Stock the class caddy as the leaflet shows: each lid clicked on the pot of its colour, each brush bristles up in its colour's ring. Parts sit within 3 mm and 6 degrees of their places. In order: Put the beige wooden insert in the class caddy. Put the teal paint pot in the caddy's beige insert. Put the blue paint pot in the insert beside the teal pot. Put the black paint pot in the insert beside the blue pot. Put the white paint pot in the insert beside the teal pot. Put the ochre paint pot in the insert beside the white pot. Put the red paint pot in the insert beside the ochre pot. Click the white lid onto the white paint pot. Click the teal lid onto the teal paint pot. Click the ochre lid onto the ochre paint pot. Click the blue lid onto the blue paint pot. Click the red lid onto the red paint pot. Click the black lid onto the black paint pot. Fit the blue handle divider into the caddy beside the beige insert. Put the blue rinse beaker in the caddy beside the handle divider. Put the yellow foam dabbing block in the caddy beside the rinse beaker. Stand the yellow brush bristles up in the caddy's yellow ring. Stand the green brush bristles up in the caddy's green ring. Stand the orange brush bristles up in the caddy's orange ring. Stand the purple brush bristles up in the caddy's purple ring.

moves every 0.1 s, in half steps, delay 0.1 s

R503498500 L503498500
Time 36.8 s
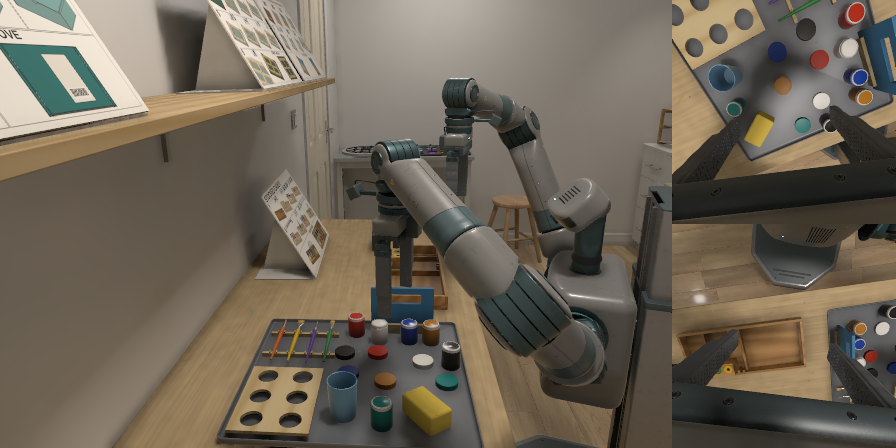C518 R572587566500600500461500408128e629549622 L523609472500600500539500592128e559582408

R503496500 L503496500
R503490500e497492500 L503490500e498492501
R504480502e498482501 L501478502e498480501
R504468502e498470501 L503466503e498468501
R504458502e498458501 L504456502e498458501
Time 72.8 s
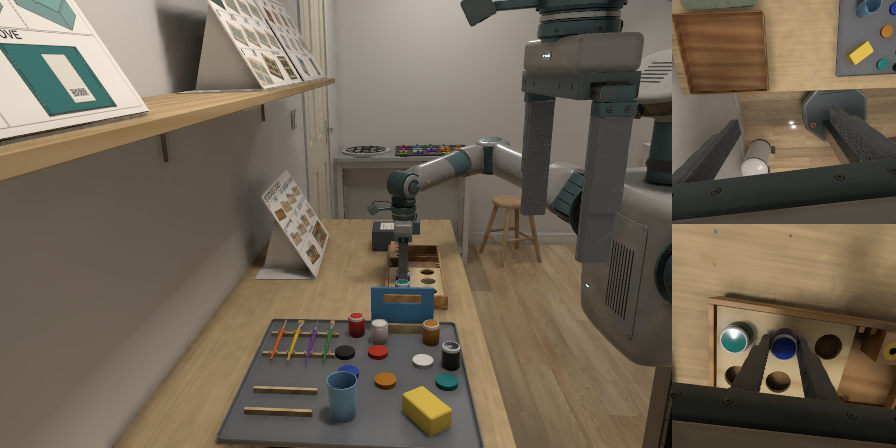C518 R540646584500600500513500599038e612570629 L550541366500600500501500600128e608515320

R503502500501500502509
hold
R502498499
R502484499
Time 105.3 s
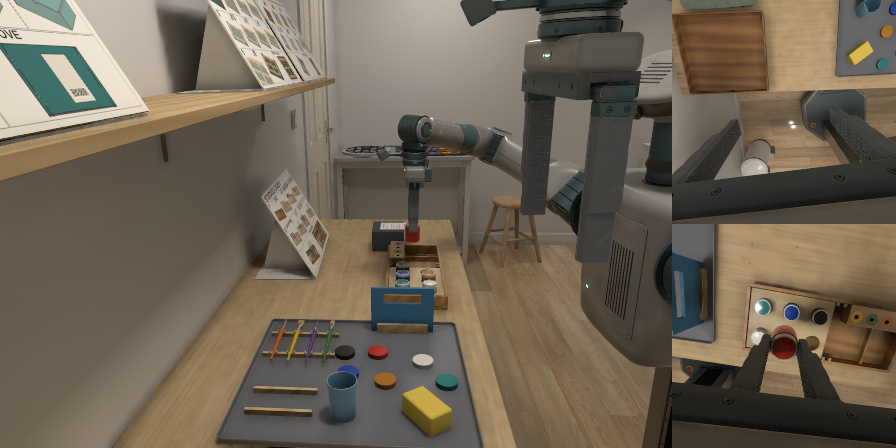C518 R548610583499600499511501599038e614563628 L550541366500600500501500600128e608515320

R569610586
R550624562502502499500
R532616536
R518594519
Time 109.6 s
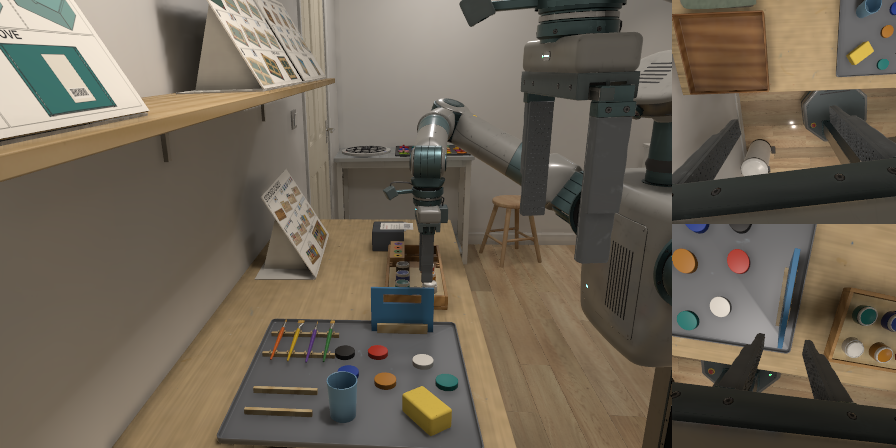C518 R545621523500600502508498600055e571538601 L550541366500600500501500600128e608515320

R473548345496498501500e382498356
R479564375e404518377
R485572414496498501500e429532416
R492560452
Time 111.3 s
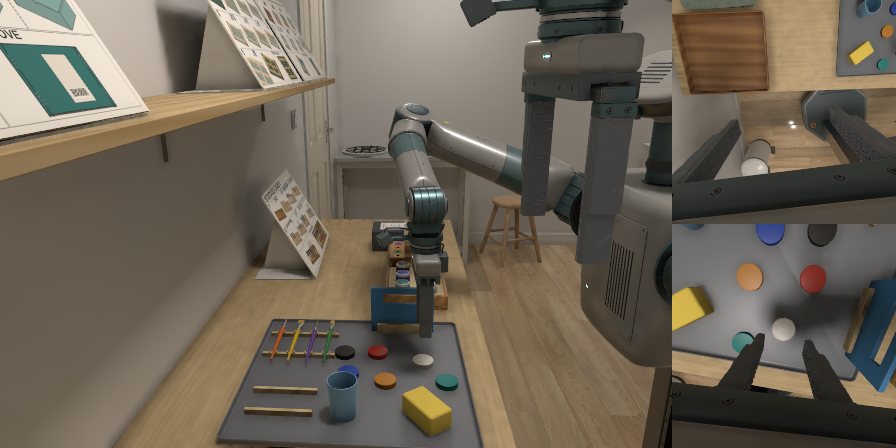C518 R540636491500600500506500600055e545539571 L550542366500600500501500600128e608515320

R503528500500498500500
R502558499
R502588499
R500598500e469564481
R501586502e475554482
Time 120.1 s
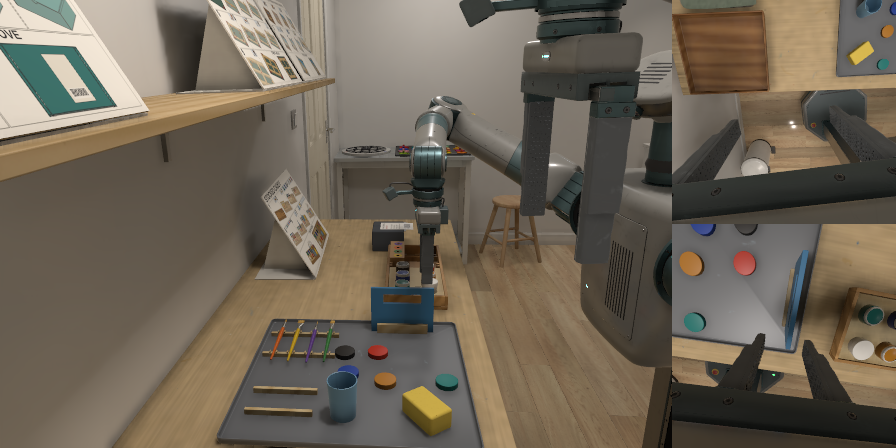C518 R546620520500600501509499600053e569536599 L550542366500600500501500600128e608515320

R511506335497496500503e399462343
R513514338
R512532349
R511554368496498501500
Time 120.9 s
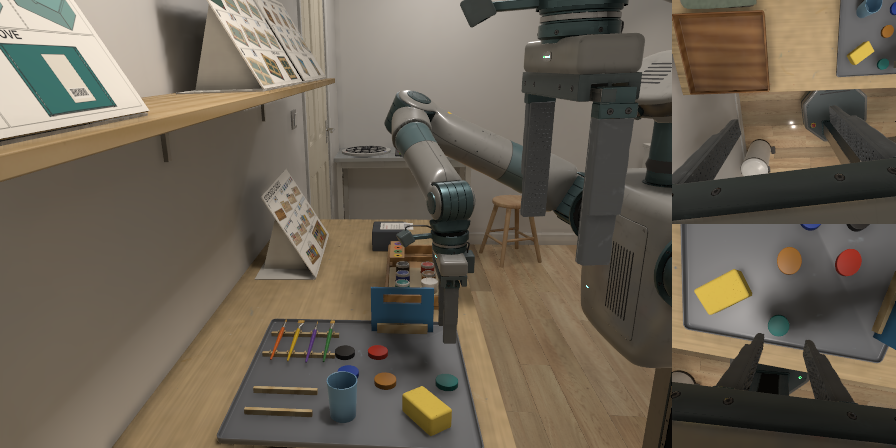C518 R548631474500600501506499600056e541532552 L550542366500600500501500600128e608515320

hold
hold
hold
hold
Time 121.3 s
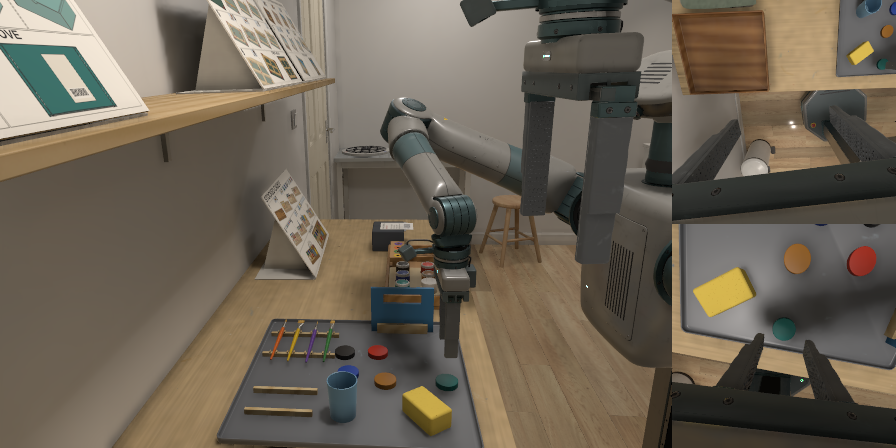C518 R548635472500600500505500600056e538534549 L550542366500600500501500600128e608515320

hold
hold
R501498504
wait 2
R503500503
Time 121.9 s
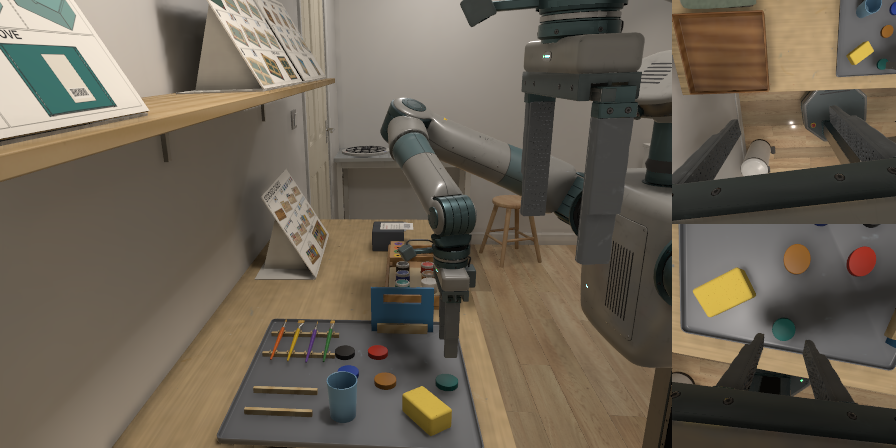C518 R548635472500600500505500600056e539535549 L550542366500600500501500600128e608515320

hold
hold
R504528502e491514492
R504560502e480536485
R503588500e471556480
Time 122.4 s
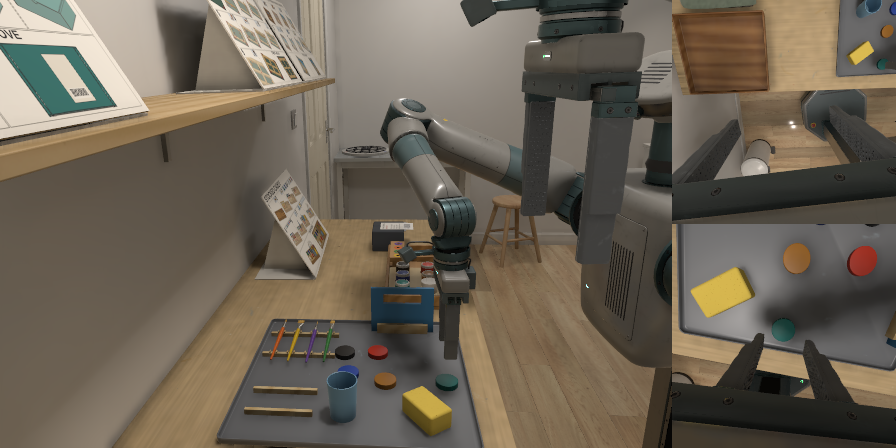C518 R548638472500600500506500600056e538535549 L550541366500600500501500600128e608515320

R503600500e468566479
R503586500498500501500e475560482
R503562500e481548489
R501534502e491526495
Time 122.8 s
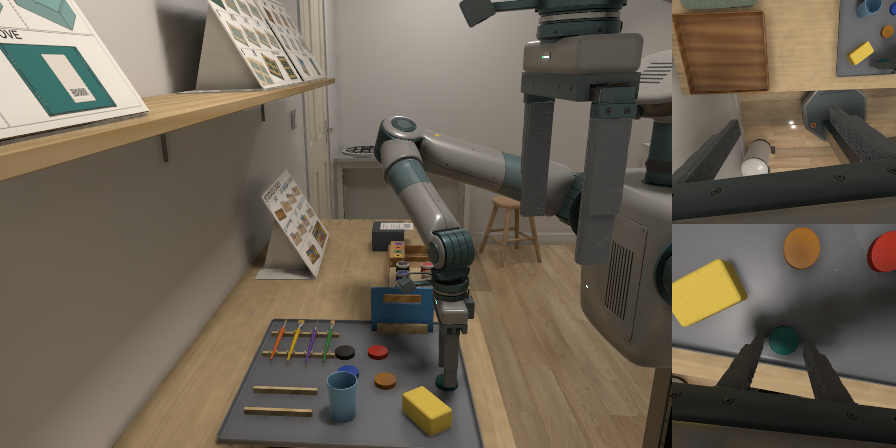C518 R548653472500600500506500600056e534544546 L550542366500600500501500600128e608515320

R503514500498500501460
R501504502500500500460
R503500503500500500460
R503500503500500500490
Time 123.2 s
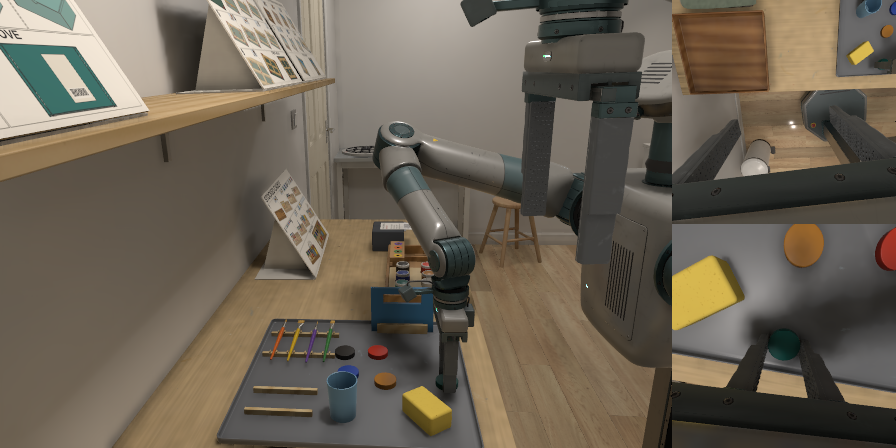C518 R549656472500600500505500600044e533548545 L550542366500600500501500600128e608515320

R503494503500500500490
R503472503500500500490
R501440507
R499400518
R499372537500502500500e550416565
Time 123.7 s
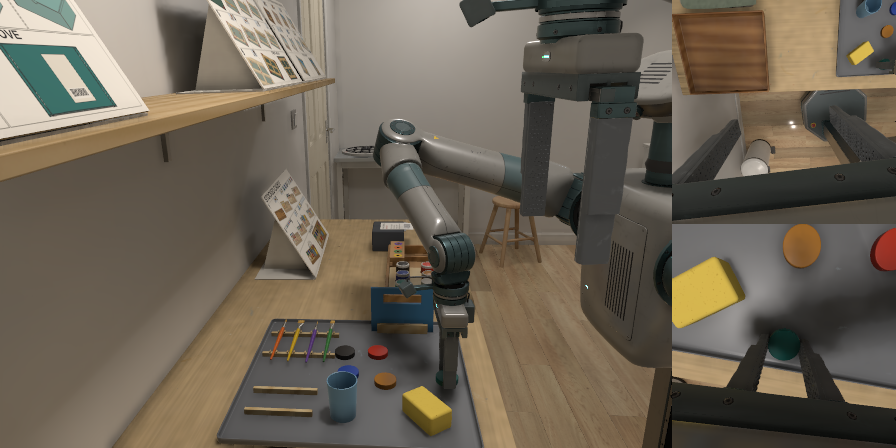C518 R548652472500600500506500600043e534545546 L550542366500600500501500600128e608515320

R495364571e567416600
R493372600e581432630
R490396631500502500500e592462652
R488422651502504499500e599490664
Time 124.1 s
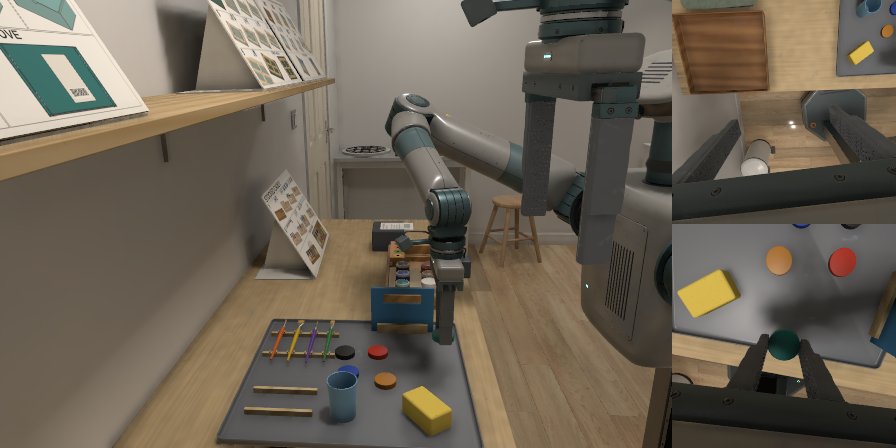C518 R547631482499600499506501600043e544532561 L550542366500600500501500600128e608515320

R486448665502504499500e606516666
R484470672502504499500e611536660
R485486676e616550650
R485496676502504499500e620560640
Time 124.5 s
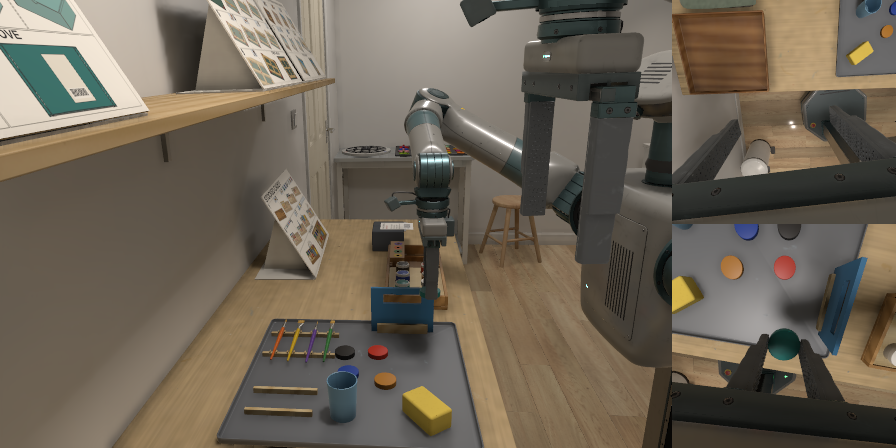C518 R544621507500600499508501600043e561532589 L550542366500600500501500600128e608515320

R485504676e620568624
R485510676503504500500e619574607
R484518672503504500500e615576592
R486530665503504500500
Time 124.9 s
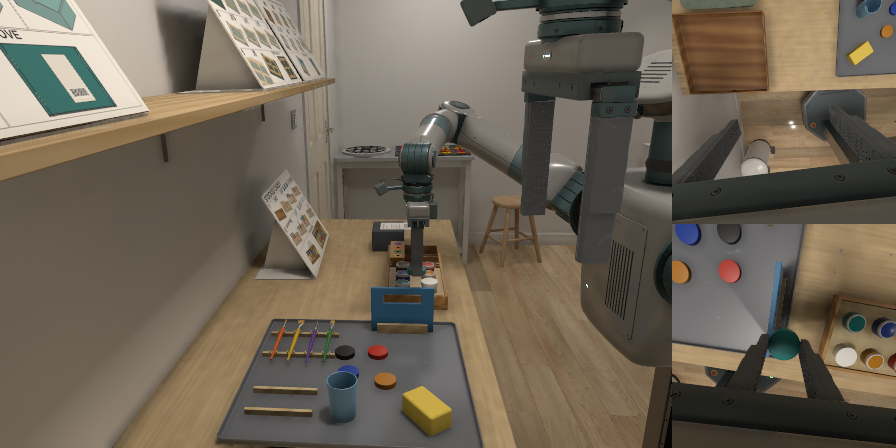C518 R541620536500600498510502599043e582543611 L550541366500600500501500600128e608515320

R486550652503504500500
R489570632
R493578593
R498576555
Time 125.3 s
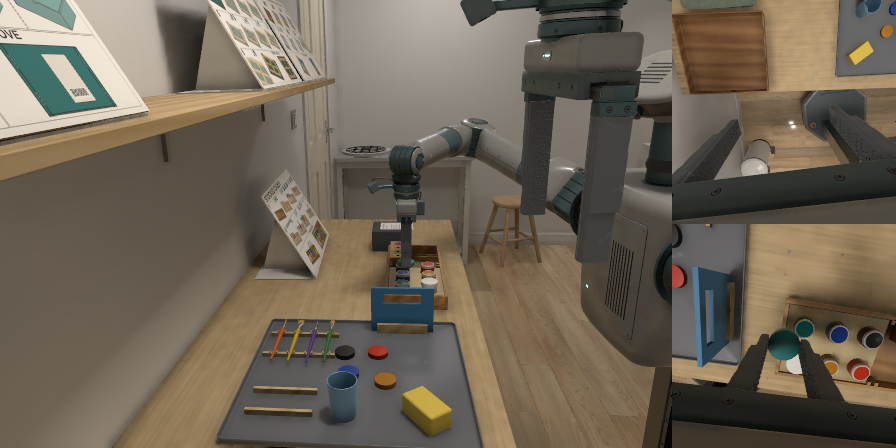C518 R539627561500600498512502599043e598556623 L550541366500600500501500600128e608515320

R499552524
R501528507
hold
R503502500
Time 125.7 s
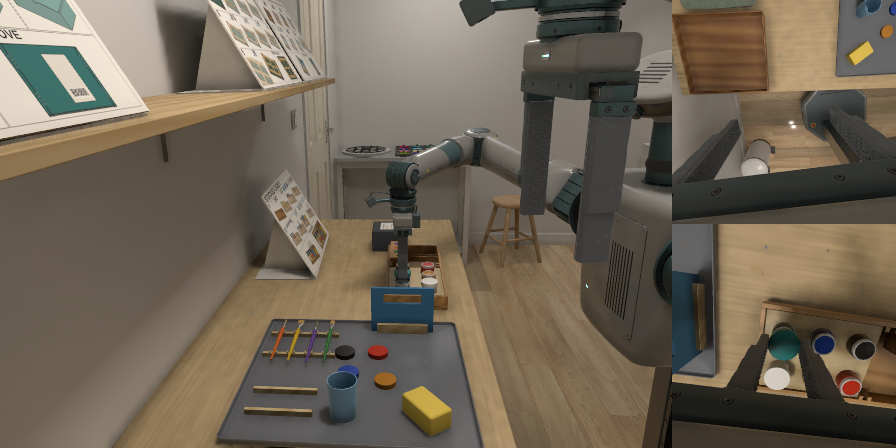C518 R538637568500600499512501599043e601562625 L550541366500600500501500600128e608515320

hold
hold
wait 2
R500498497
hold
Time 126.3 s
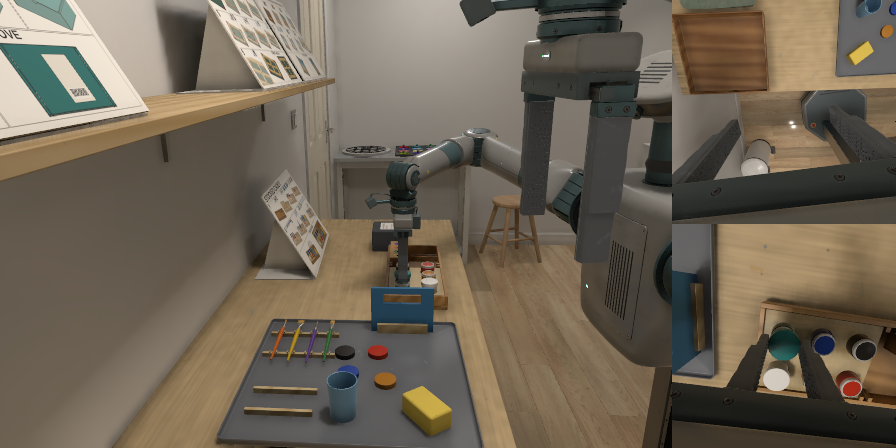C518 R538637568500600499512501599043e601562625 L550541366500600500501500600128e608515320

hold
hold
hold
R503512500e496496498
R503524500501502502500
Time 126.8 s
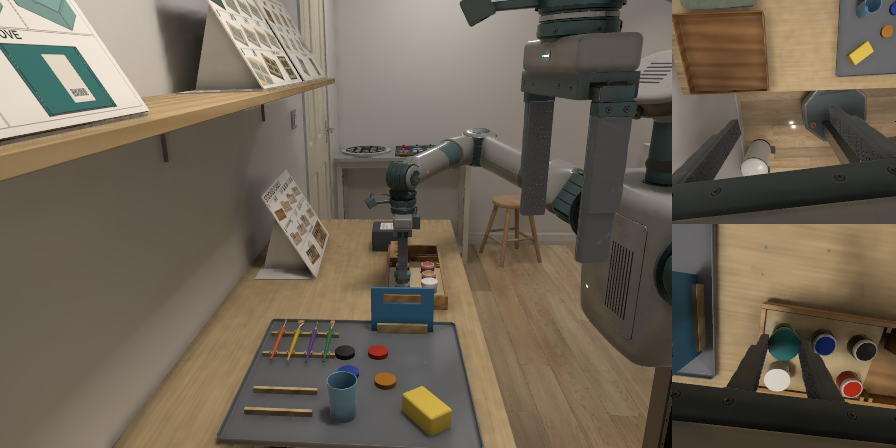C518 R538637568500600499512501599043e601562625 L550541366500600500501500600128e608515320

R503528500
R502524499
R502518499
R502514499
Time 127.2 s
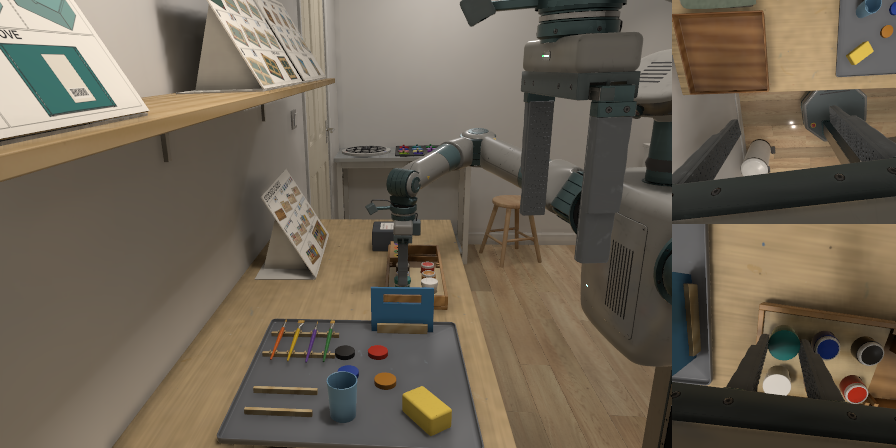C518 R538642568499600500513500599043e600562625 L550541366500600500501500600128e608515320

hold
hold
R503506500
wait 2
R503508500
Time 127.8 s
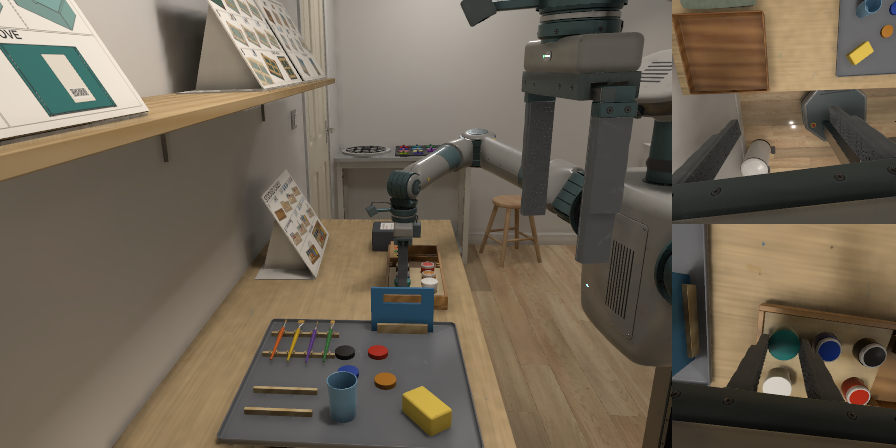C518 R538643568499600500513500599043e600563625 L550541366500600500501500600128e608515320

R503512500
R503516500
R503516500
R503518500
R503516500
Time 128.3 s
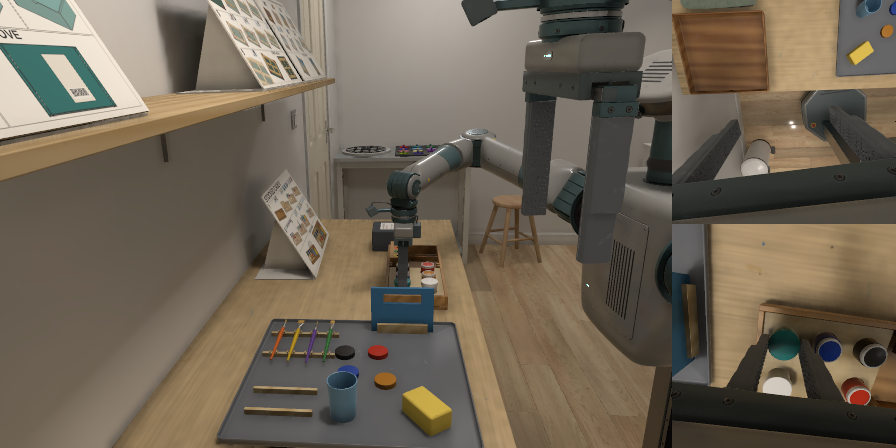C518 R538643568499600500513500599043e600563625 L550541366500600500501500600128e608515320

R503510500
R503504500
R503502500
hold
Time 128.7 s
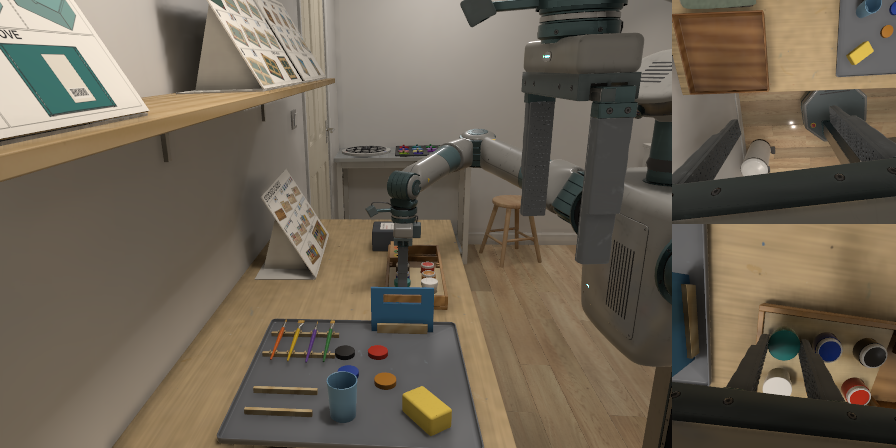C518 R538643568499600500513500599044e600563625 L550542366500600500501500600128e608515320

hold
R503502500500500500510
R503502500500500500507
hold
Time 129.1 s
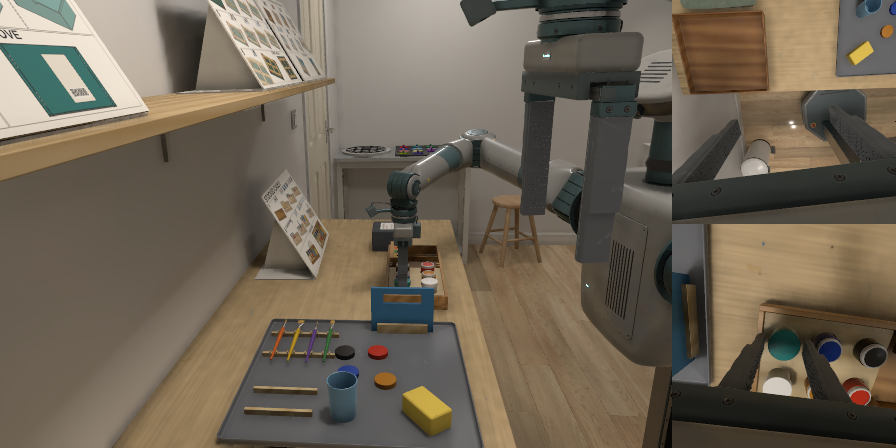C518 R538643568499600500513500599052e600563625 L550541366500600500501500600128e608515320

hold
R503494500
R502470496
R500440490
R493410459e472452481
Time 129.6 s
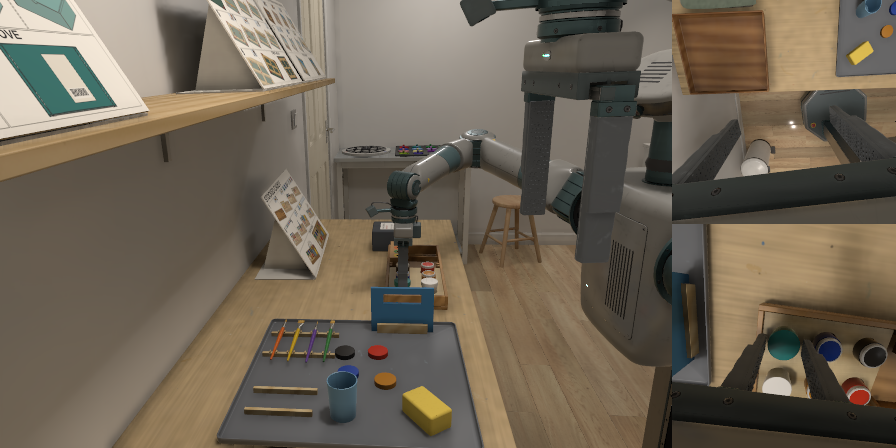C518 R538643568499600500513500599051e600563625 L550541366500600500501500600128e608515320

R484394426500498500500e443430464
R477404385e408416443
R470424357500496497503e384410424
R468450339500496497500e369414405
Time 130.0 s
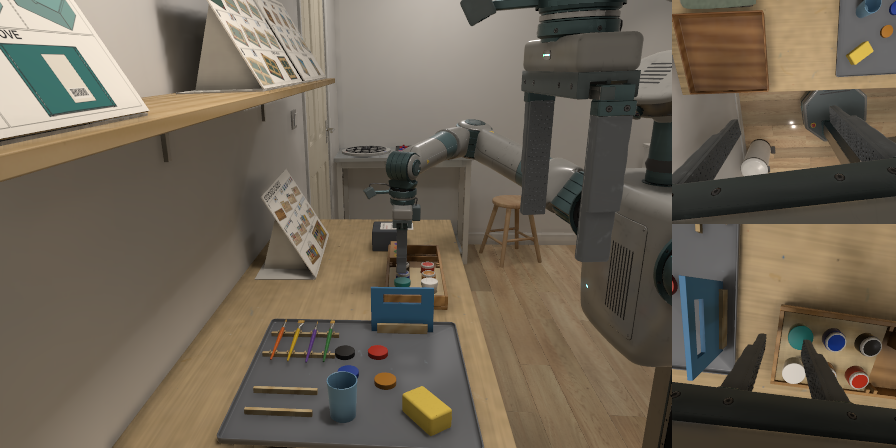C518 R536627558499600500513500599051e593554620 L550541367500600500501500600128e608515320

R466468330499496498500e365426390
R465484326497496500500e368438378
R465494326497496500500e373450368
R465500326498496501500e379460359
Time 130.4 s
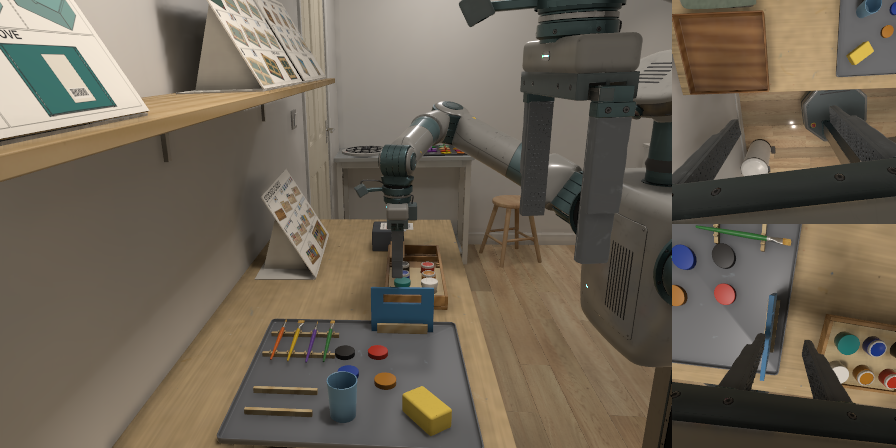C518 R530621531500600501510499599054e571540603 L550542366500600500501500600128e608515320

R464504328498496501500e388472354
R464512331498496501500e396486352
R465522336497496500503e405500350
R468540346497496500500e414516358
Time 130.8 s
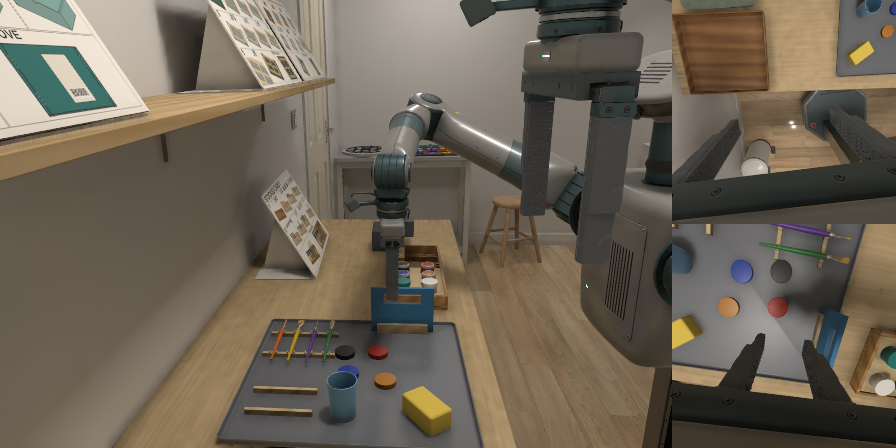C518 R524621502500600501508499600054e552534579 L550542366500600500501500600128e608515320

R471556362e426530370
R478568399497498503500e443538404
R487568439497498503500
R493548472
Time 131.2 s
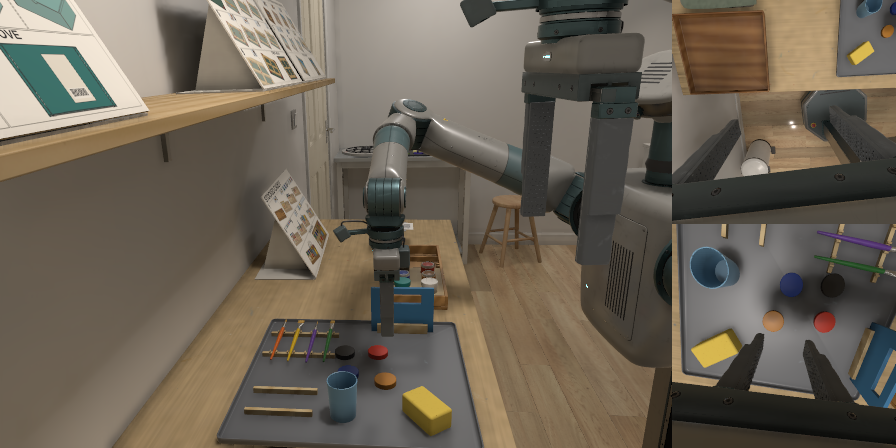C518 R519629478501600501506499600057e540537556 L550542366500600500501500600128e608515320

R498526491
hold
hold
hold
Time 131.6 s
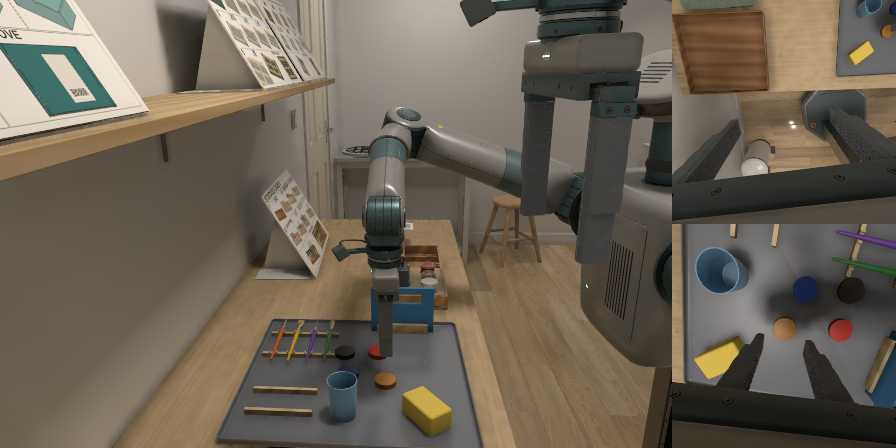C518 R518635475500600500506500600057e537540553 L550541366500600500501500600128e608515320

hold
hold
R501498504
R502498506
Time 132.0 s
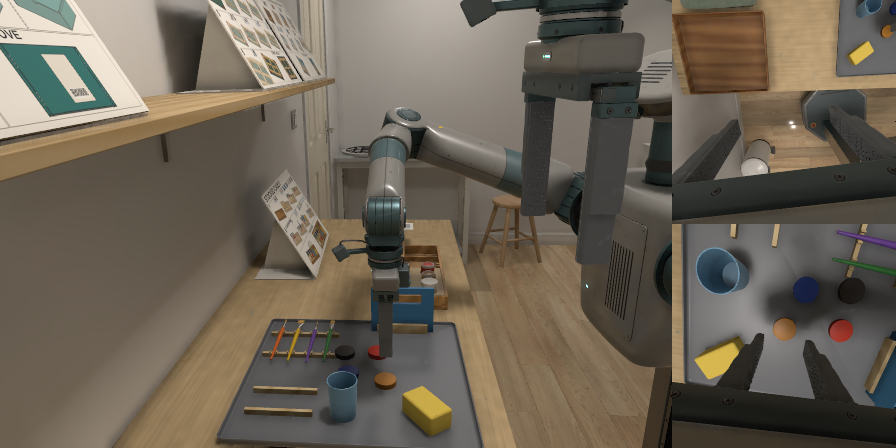C518 R518635474500600500506500600057e537540553 L550542366500600500501500600128e609515320

hold
hold
hold
hold
R503528500
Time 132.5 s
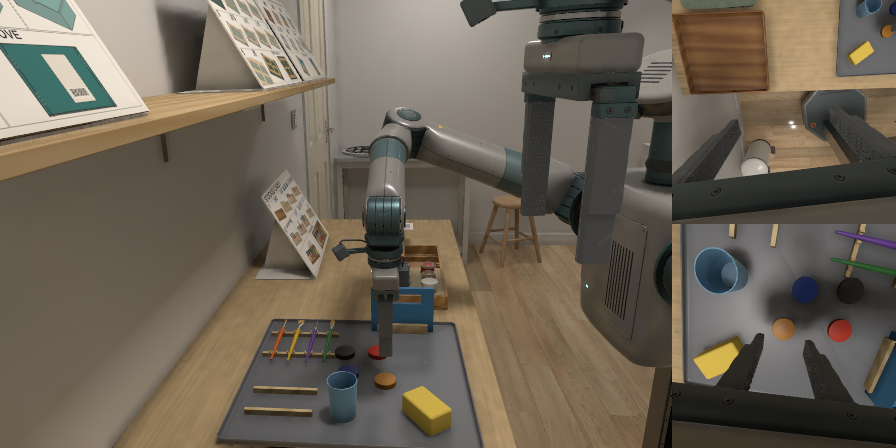C518 R518635475500600500506500600057e537540553 L550542366500600500501500600128e608515320

R502560499
R503590500
R501600502
R501586502
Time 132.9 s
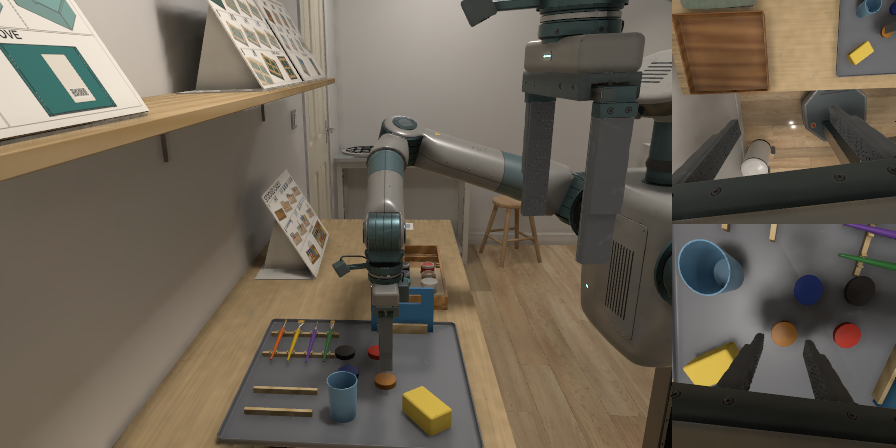C518 R518645475500600500506500600057e535545552 L550542366500600500501500600128e608515320

R503562500
R503534500
R503514500500500500460
R501504502500500500460
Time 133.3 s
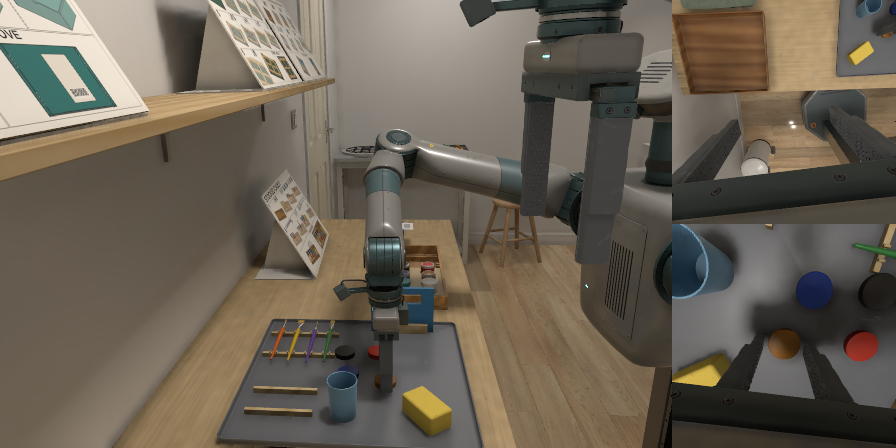C518 R518656475500600500506500600057e533552551 L550542366500600500501500600128e608515320

R501500502500500500460
R501498502500500500490
R503494503500500500490
R501470504500500500490e507478502
R503438507
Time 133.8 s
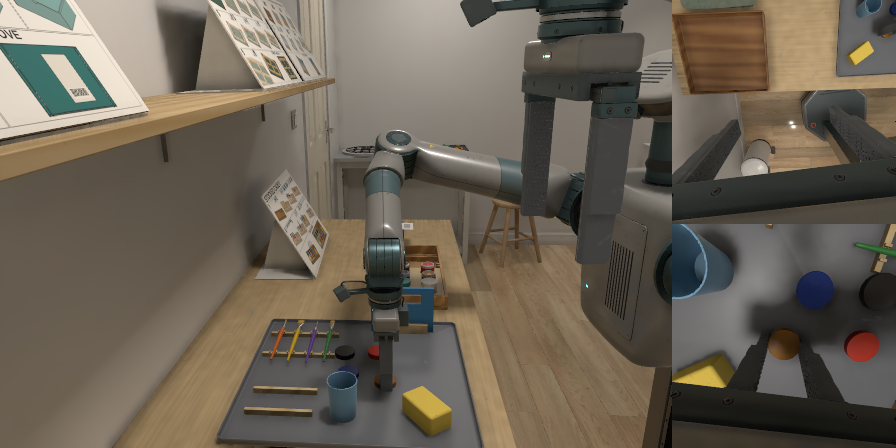C518 R518656475500600500506500600043e532553551 L550542366500600500501500600128e608515320

R508396519
R517368537
R530362569
R541370598500502500500e572428602
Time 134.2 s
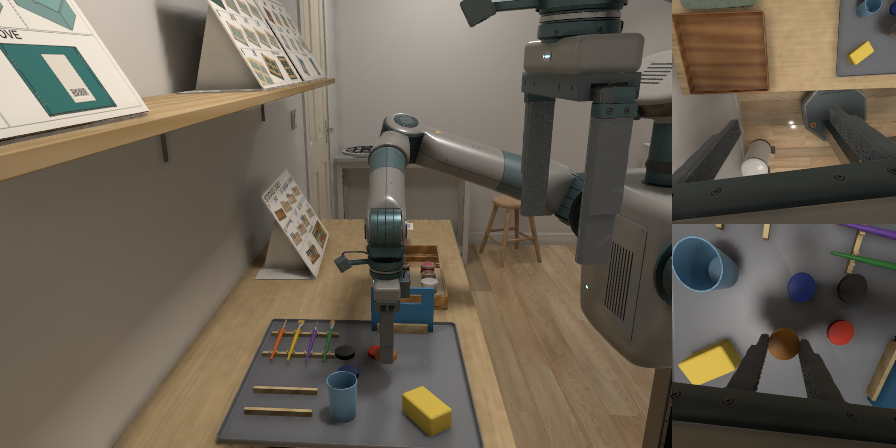C518 R519639478500600500506500600043e536544555 L550542366500600500501500600128e608515320

R552396628e585446624
R557422647502504499500e594466640
R562452660e602494649
R565472666500504497500e610516650
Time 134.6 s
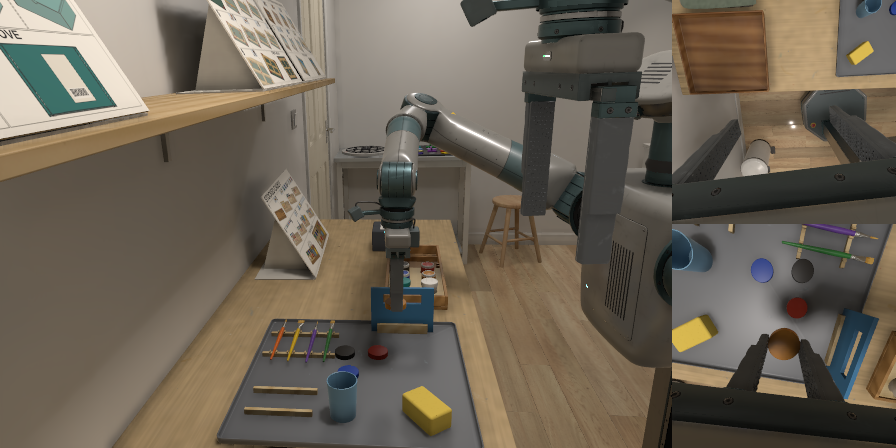C518 R527622499499600500507500600043e550533575 L550541366500600500501500600128e608515320

R567488669e622530648
R567496669502504499500
R568500671
R568500671502504499500
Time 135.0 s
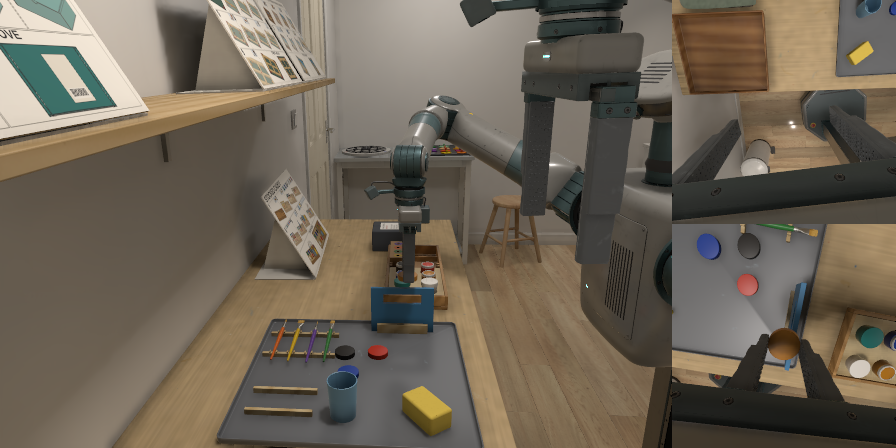C518 R537620527499600499509501600043e570537600 L550542366500600500501500600128e608515320

R567504669e657580612
R566510668502504499500
R565518663
R563528658503504497500
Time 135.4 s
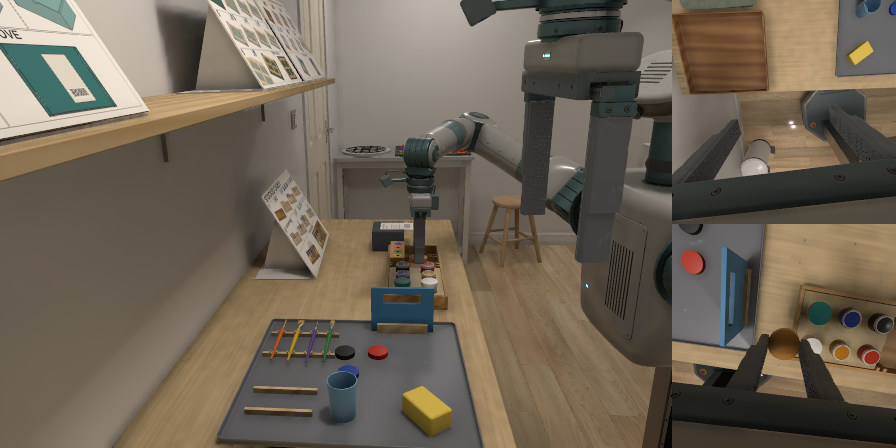C518 R547620554499600499511501599043e596550621 L550541366500600500501500600128e608515320

R558548646
R550568626
R536578589
R524576552
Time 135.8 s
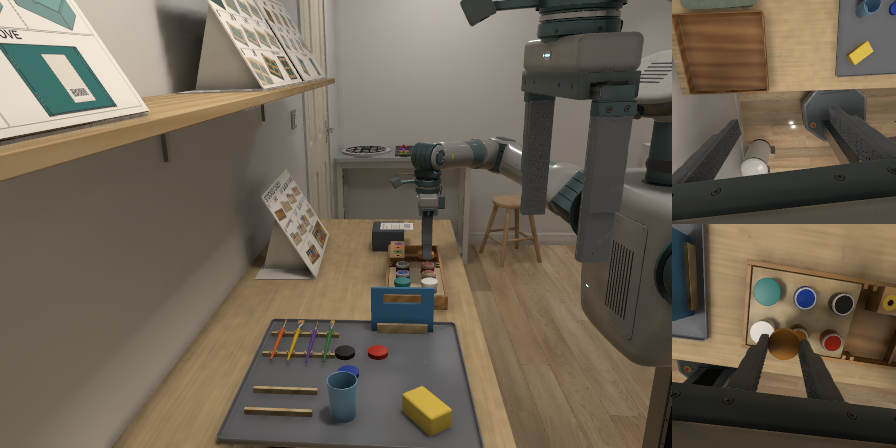C518 R556628577500600499512501599043e620570630 L550541367500600500501500600128e608515320

R512554524
hold
hold
hold
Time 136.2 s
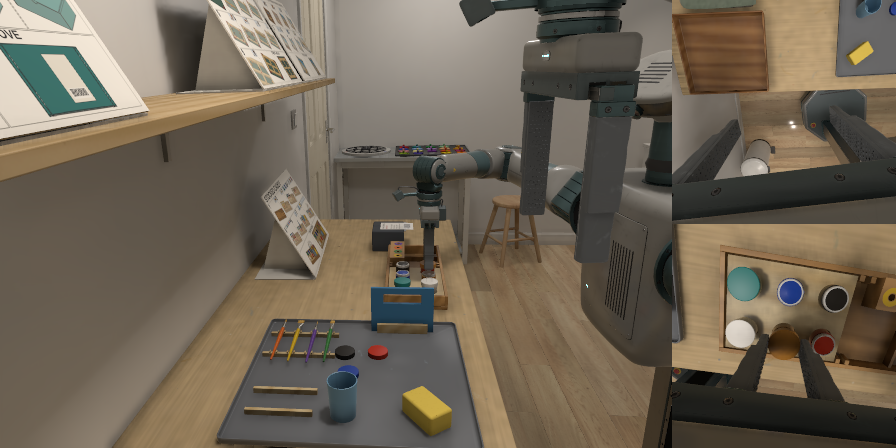C518 R558637582500600500512500599043e626576631 L550541366500600500501500600128e608515320

hold
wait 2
R502498496
hold
hold
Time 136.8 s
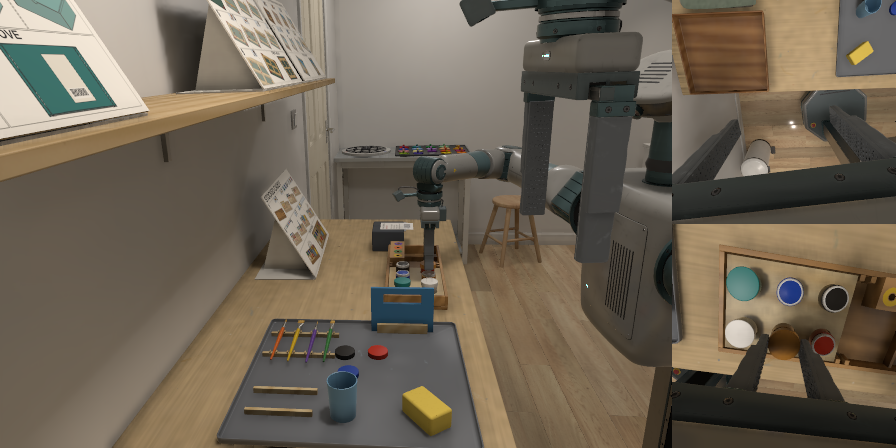C518 R558637582500600500512500599043e627576631 L550541366500600500501500600128e608515320

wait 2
R504502499
R507506499500502503500
R507516499
R504526499
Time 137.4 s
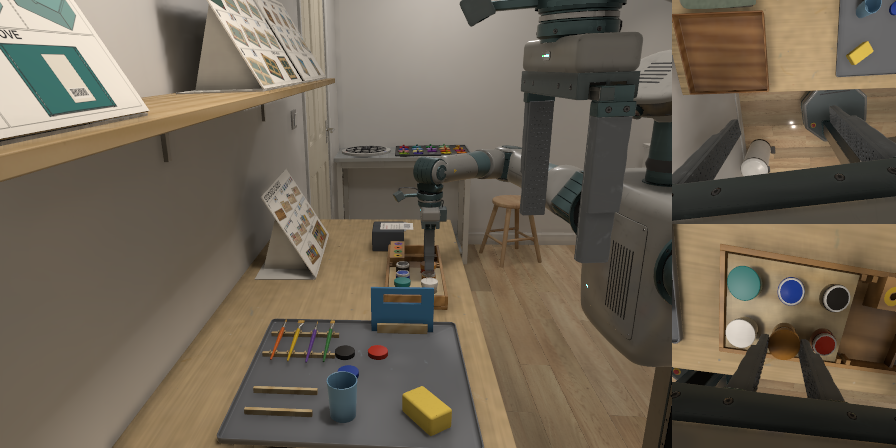C518 R558637582500600500513500599043e627577631 L550541366500600500501500600128e608515320

R502526499500500500500
R502522499
R502518499
R503516500
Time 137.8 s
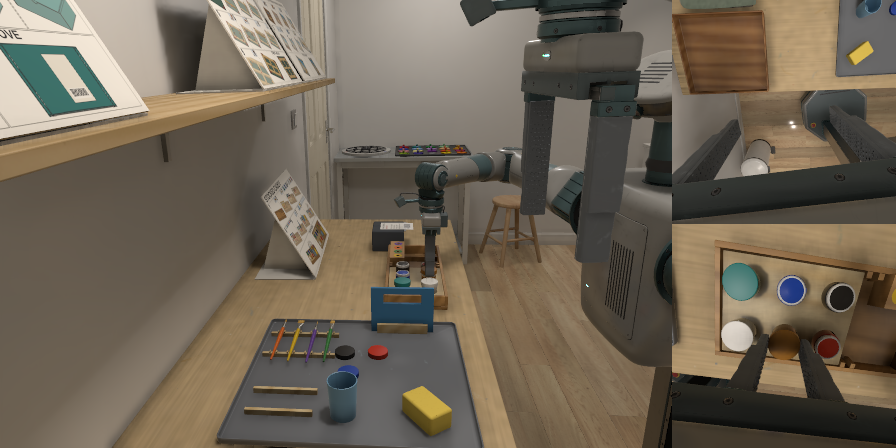C518 R558642582500600500513500599043e628578631 L550541366500600500501500600128e608515320

hold
R503506500
hold
hold
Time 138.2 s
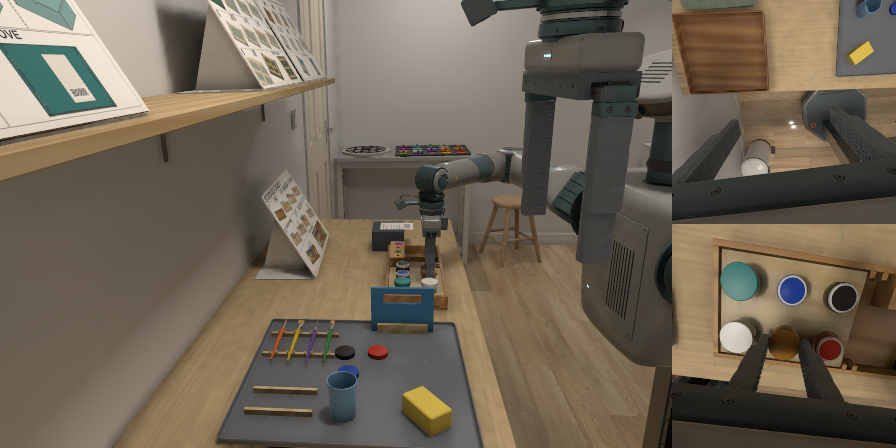C518 R558643582499600500513500599043e628578631 L550541366500600500501500600128e608515320

R503510500
R503512500
R503514500
R503518500
hold
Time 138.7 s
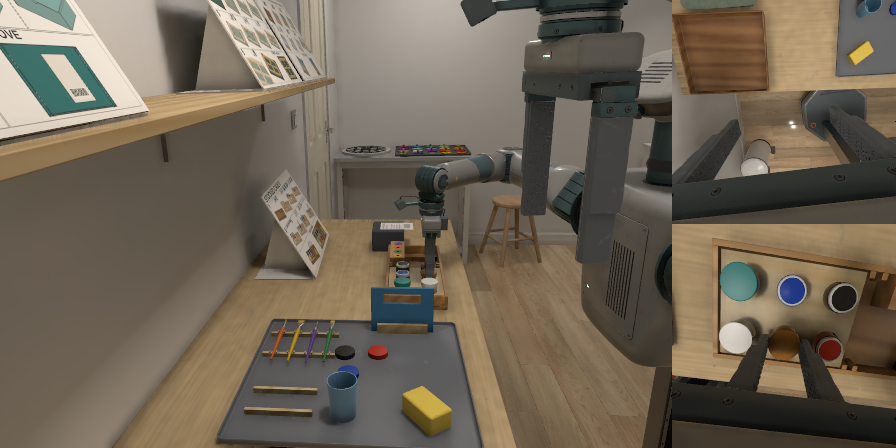C518 R558643582499600500513500599043e628578631 L550541366500600500501500600128e608515320

R503516500
R503510500
R503504500
R503502500
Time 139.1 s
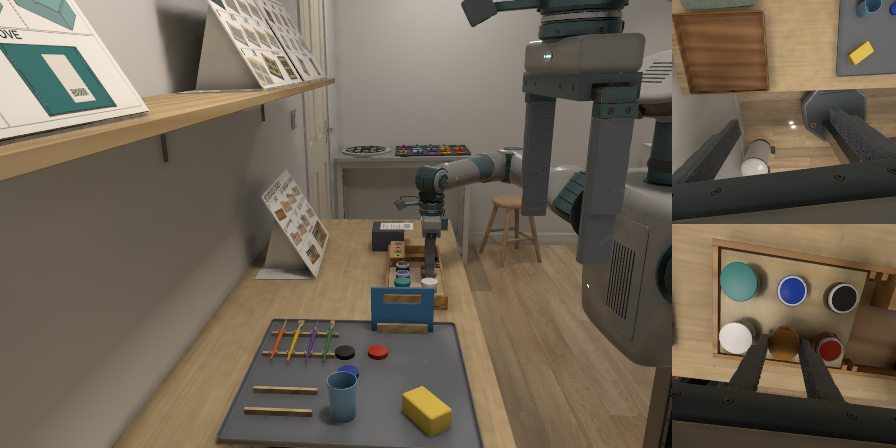C518 R558643582499600500513500599043e628578631 L550542366500600500501500600128e608515320

hold
hold
hold
hold
R503502500500500500510
